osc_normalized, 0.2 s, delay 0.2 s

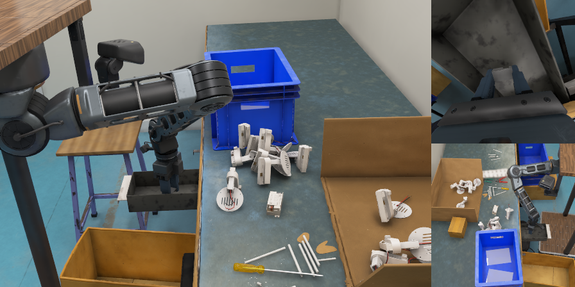R 504 367 30, 0 0 -100, 27 96 0, 39. Camera 867 -854 881, -15 87 -48, 99 14 -5

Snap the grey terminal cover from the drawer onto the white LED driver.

[0.125, 0.027, 0.270, 0.049, -0.039, -0.147, 0.38]
